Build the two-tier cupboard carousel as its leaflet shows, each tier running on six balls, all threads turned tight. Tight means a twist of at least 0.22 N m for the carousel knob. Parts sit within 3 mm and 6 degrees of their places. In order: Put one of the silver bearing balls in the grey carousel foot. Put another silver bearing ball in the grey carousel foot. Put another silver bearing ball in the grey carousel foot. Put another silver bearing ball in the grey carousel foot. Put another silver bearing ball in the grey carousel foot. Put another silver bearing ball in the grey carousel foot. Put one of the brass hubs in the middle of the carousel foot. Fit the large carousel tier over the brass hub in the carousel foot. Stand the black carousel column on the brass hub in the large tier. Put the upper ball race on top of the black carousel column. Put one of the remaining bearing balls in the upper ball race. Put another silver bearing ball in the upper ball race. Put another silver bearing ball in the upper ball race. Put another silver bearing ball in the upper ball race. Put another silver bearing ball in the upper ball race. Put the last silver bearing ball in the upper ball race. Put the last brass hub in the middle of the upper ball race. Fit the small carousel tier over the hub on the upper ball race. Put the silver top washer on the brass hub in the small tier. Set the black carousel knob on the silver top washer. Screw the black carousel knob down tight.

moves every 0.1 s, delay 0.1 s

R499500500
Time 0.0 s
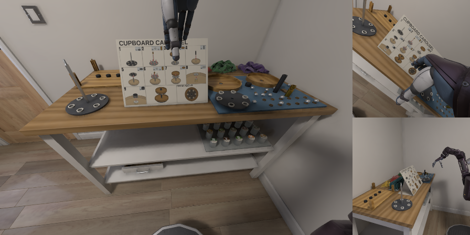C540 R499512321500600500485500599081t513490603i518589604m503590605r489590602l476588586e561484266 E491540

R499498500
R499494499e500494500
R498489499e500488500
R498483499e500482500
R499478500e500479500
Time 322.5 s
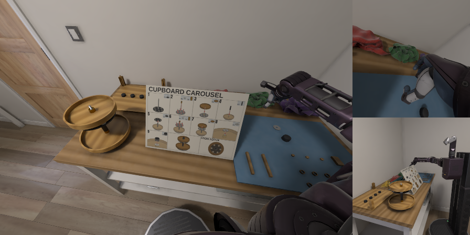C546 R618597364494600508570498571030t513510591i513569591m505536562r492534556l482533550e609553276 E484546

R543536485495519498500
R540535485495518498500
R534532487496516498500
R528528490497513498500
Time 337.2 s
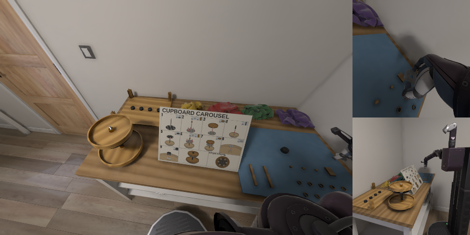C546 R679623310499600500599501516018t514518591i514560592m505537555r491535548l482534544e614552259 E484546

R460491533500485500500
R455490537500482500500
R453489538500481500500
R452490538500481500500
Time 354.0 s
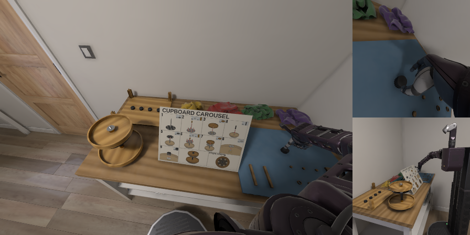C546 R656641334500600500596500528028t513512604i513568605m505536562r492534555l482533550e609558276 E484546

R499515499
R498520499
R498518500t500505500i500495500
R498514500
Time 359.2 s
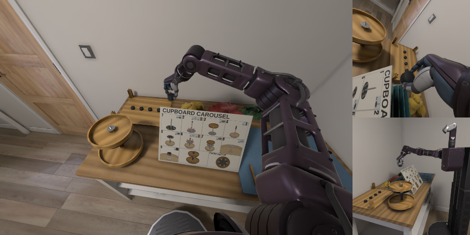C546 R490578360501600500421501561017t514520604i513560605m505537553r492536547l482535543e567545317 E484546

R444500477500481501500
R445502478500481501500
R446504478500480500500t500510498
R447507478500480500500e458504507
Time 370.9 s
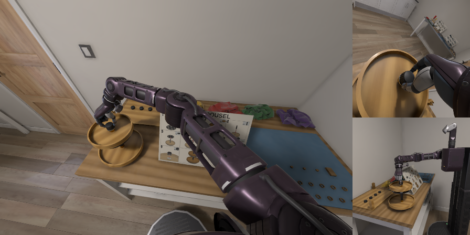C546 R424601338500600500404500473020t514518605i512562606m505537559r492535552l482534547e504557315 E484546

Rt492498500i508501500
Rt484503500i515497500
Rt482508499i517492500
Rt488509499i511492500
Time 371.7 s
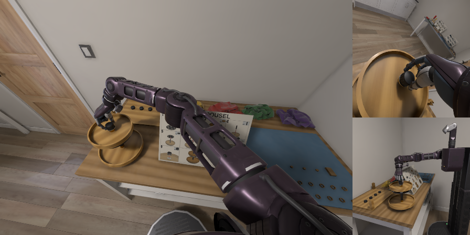C546 R424601338500600500404500473008t497526605i529554606m505537559r492535552l482534547e504557315 E484546

Ri492490497
Rt512507499
Rt512508498i491490496
Rt513509497i491490496
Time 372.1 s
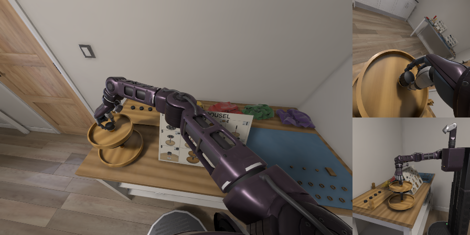C546 R424601338500600500404500473010t501524605i526556606m505537559r492535552l482534547e504557315 E484546

Rt513511497i491489496
Rt512512496i492488496
Rt511514496i494487496
Rt509514496i497487497
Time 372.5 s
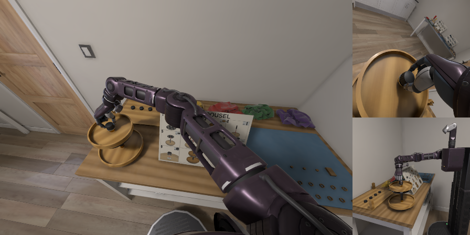C546 R424601338500600500404500473016t510519605i516559606m505537559r492535552l482534547e504557315 E484546

Rt504499500i498502500
Rt502496500i499505500
Rt500495500
Rt494497500i504503500
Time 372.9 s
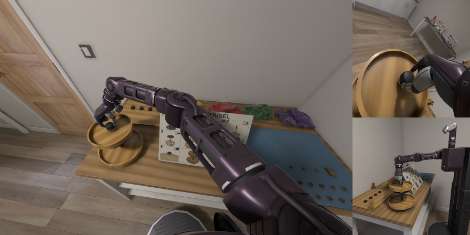C546 R424601338500600500404500473021t515517605i512563606m505537559r492535552l482534547e504557315 E484546

Rt486501500i512499500
R500500499t481506500i517494500
Rt484508499i514492500
Rt494510499i506491499
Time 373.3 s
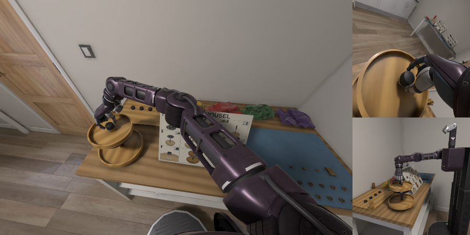C546 R425601338500600500404500473017t497519605i528560606m505537559r492535552l482534547e504557315 E484546

Rt505513500i498488499
Rt510514500i493486497
Rt512509500
Ri493490497
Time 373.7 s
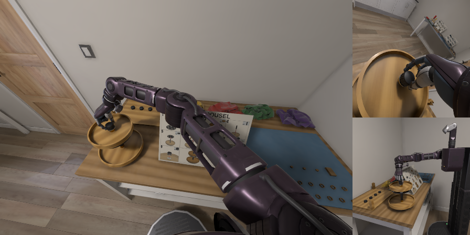C546 R425601338500600500404500473008t498526605i529554606m505537559r492535552l482534547e504557315 E484546

Rt511508499i492490497
Rt512508498i491490496
Rt513509498i491490496
Rt514510497i492489496
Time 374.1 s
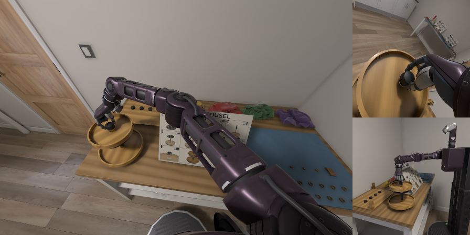C546 R425601338500600500404500473012t502522605i523557606m505537559r492535552l482534547e504557315 E484546

Rt514511497i492488496
Rt513512496i493487496
Rt511514496
Rt505500500i496500500
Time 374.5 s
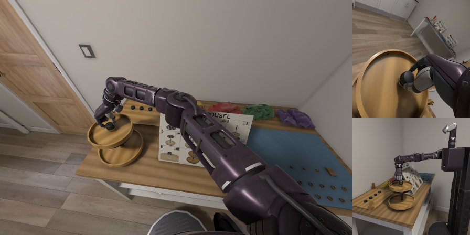C546 R425601338500600500404500473017t511519605i514560606m505537559r492535552l482534547e504557315 E484546

Rt503497500i498503500
Rt502495500i499505500
Rt498496500i502503500
Rt490499500i510500500
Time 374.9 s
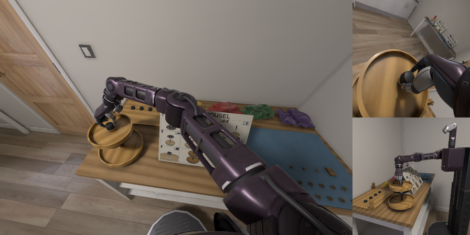C546 R425601338500600500404500473022t515516605i512564606m505537559r492535552l482534547e504557315 E484546

Rt483504500i516496500
Rt482508499i516492500
Rt489510499i509492499
Rt500512500i501489499
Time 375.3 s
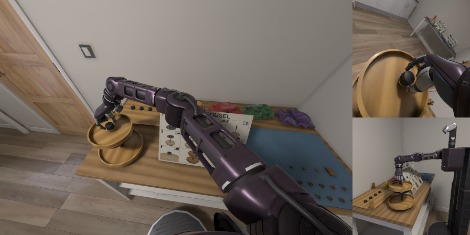C546 R425601338500600500404500473014t496521604i529558606m505537559r492535552l482534547e504557315 E484546

Rt508514500i494487498
Rt510513499i492486497
Rt512508500i493490497
Ri493490497
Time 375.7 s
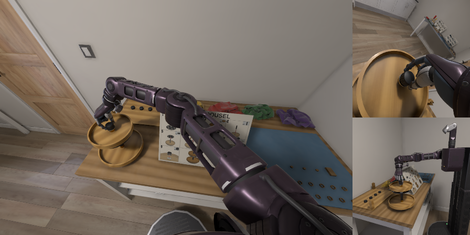C546 R425601338500600500404500473007t498526605i528554606m505537559r492535552l482534547e504557315 E484546

Rt512508499i492490496
Rt513508498i492490496
Rt513509497i491490496
Rt514511496i492489496
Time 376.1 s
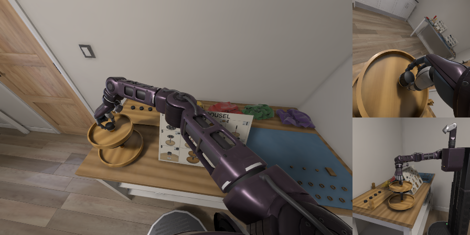C546 R425601338500600500404500473012t502522605i524557606m505537559r492535552l482534547e504557315 E484546

Rt513512496i492488496
Rt511514496
Rt510514497i497486497
Rt504498500i497502500
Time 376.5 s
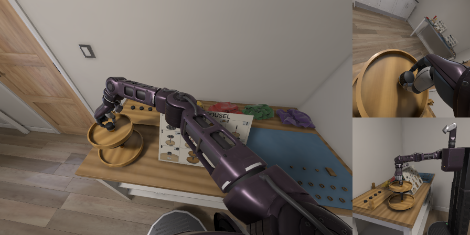C546 R425601338500600500404500473017t513519605i513560605m505537559r492535552l482534547e504558315 E484546

Rt503495500i498505500
Rt500495500i500504500
Rt493498500i506502500
Rt485502500i514498500
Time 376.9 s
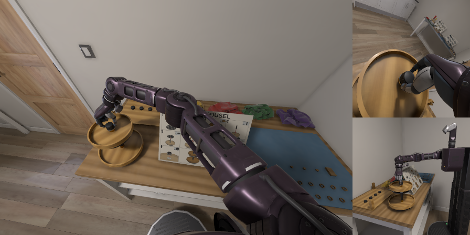C546 R425601338500600500404500473023t515515605i512564606m505537559r492535552l482534547e504557315 E484546

Rt481507500i517493500
Rt486509499i512492500
Rt496511499i504490499
Rt506513500i497488498
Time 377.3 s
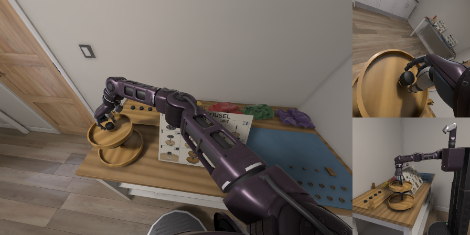C546 R425601338500600500404500473014t495521604i529558606m505537559r492535552l482534547e504557315 E484546

Rt510514500i493486497
R500500499t511508500i493489497
Rt511508500
Rt512507499i492490497
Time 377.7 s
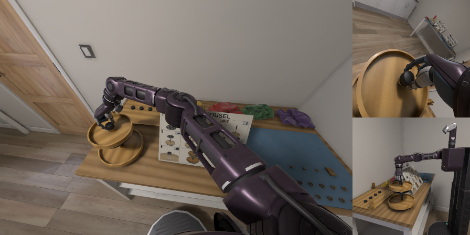C546 R425601338500600500404500473007t498526605i528554606m505537559r492535552l482534547e504557315 E484546

Rt513508498i492491496
Rt514509497i491491496
Rt514510497i491490496
Rt513511497i492489497
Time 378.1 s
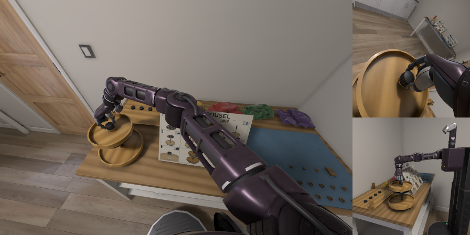C546 R425601338500600500404500473014t505521605i521558606m505537559r492535552l482534547e504558315 E484546

Rt512513497i493487497
Rt510514496
Rt505499500i496501500
Rt502496500i498503500
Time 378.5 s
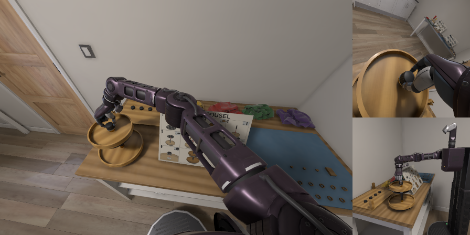C546 R425601338500600500404500473017t514520605i513560606m505537559r492535552l482534547e504558315 E484546

Rt501495500i499504500
Rt496497500i504503500
Rt488500500i511500500
Rt482505500i517495500
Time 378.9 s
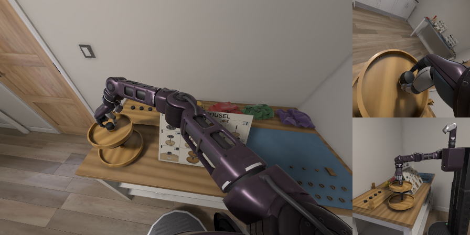C546 R425601338500600500404500473023t513515605i514564606m505537559r492535552l482534547e504558315 E484546

Rt483508499i515492500
Rt492510499i508491499
Rt502512499i499489498
Rt509514500i493487497
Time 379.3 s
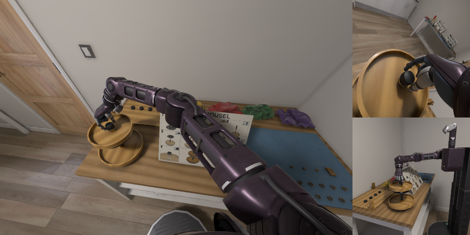C546 R425601338500600500404500473009t496525605i530555605m505537559r492535552l482534547e504558315 E484546

Rt512509500i492489497
hold
Rt512508499i493490497
Rt512508499i493490497
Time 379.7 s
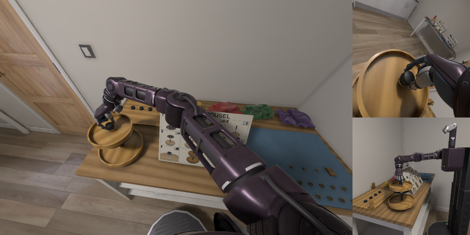C546 R425601338500600500404500473009t500524605i527555606m505537559r492535552l482534547e504558315 E484546

Rt513509497i492490496
Rt513510497i491490496
Rt513511496i491489496
Rt512512496i493488496
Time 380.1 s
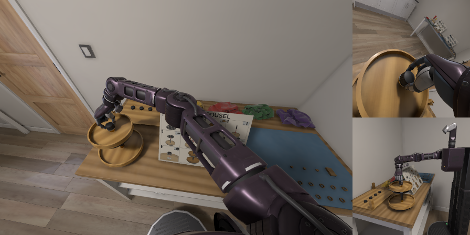C546 R425601338500600500404500473014t506521605i520558606m505537559r492535552l482534547e504558315 E484546

Rt510514496i495487497
Rt505500500i496501500
Rt503497500i497503500
Rt502495500i499505500
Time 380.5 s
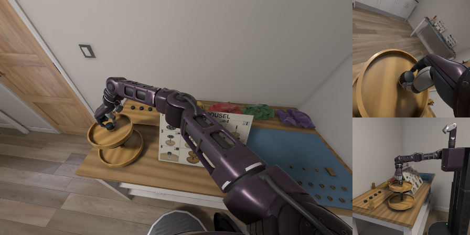C546 R425601338500600500404500473018t514519605i512561606m505537559r492535552l482534547e504558315 E484546

Rt499496500i501503500
Rt491498500i508501500
Rt484503500i515496500
Rt481508500i517493500
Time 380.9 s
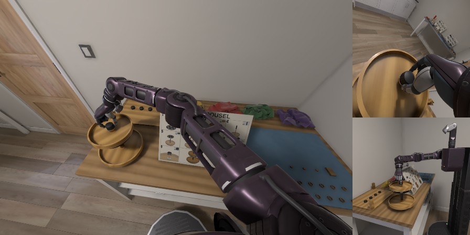C546 R425601338500600500404500473023t507515605i519564606m505537559r492535552l482534547e504558315 E484546

Rt488509500i511492500
Rt498511500i502490499
Rt507514500i495487498
Rt510514499i492486496
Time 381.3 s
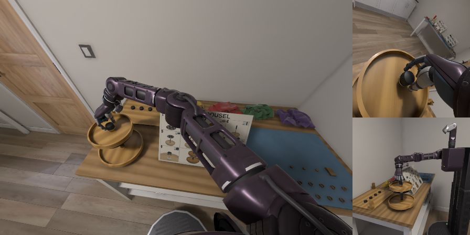C546 R425601338500600500404500473009t497525605i529555606m505537559r492535552l482534547e504558315 E484546

Rt511509500i493489497
Rt512508500i493490497
Rt512507499i492490497
Rt512508498i491490496
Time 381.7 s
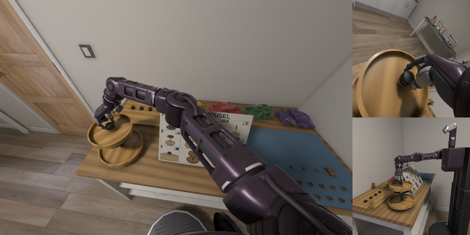C546 R425601338500600500404500473009t500525605i527555606m505537559r492535552l482534547e504558315 E484546

Rt513509497i491490496
Rt513511497i491489496
Rt513512496i493488496
Rt511513496i494487496
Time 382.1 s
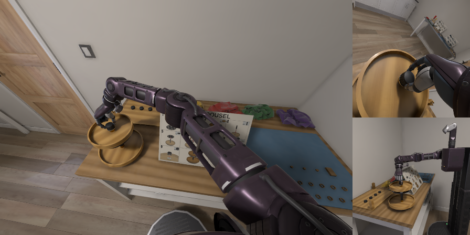C546 R425601338500600500404500473015t508520605i518559606m505537559r492535552l482534547e504558315 E484546

Rt509514496i497487497
Rt504499500i497502500
Rt501496500i498505500
R500499498t500495500
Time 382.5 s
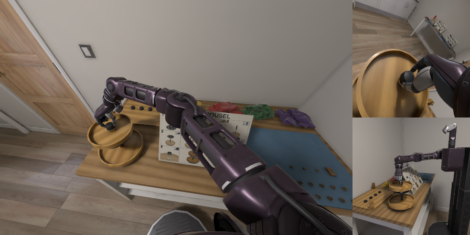C546 R425601338500600500404500473019t515518605i512562606m505537559r492535552l482534547e504558315 E484546

Rt494497500i504503500
Rt487500500i513499500
Rt482506500i518494500
Rt484508499i515492500
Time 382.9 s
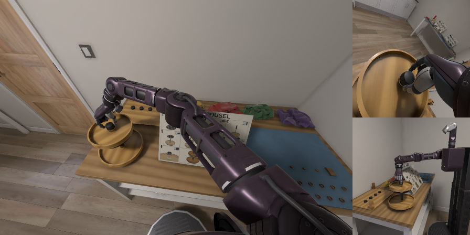C546 R425601338500600500404500473023t507515605i520564606m505537559r492535552l482534547e504558315 E484546

Rt494510499i506491499
Rt504513499i497488498
Rt510514500i492486497
Rt512509500
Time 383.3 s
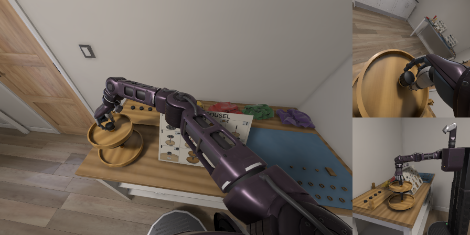C546 R424601338500600500404500473007t497526604i529554605m505537559r492535552l482534547e504558315 E484546

Ri493490497
R500500499t512508499i493490497
Rt512508498i492490496
Rt513509497i491490496
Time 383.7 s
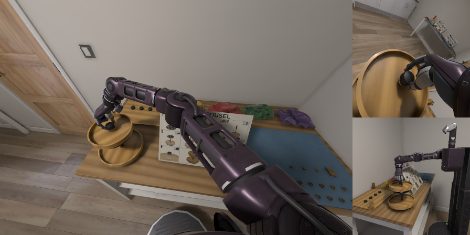C546 R424601338500600500404500473010t500524605i527555606m505537559r492535552l482534547e504558315 E484546

Rt514510497i491490496
Rt513511497i491489497
Rt512513497i493488497
Ri495487497
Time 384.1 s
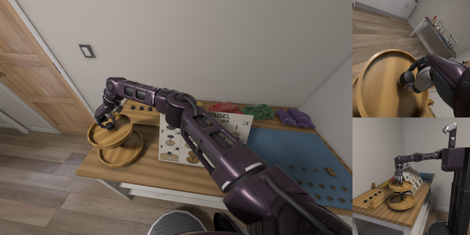C546 R425601338500600500404500473016t509520605i517559606m505537559r492535552l482534547e504558315 E484546

Rt505499500i496500500
Rt503497500i498503500
Rt502495500i499504500
Rt498496499i503503499
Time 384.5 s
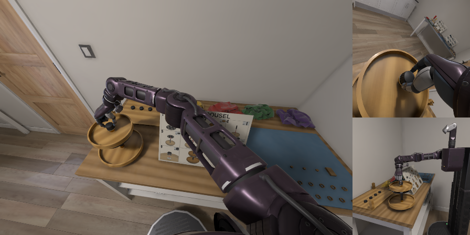C546 R425601338500600500404500473020t515518605i512562606m505537559r492535552l482534547e504558315 E484546

Rt490499500i510501500
Rt483504500i516496500
Rt482508499i516493500
Rt489510499i509491499
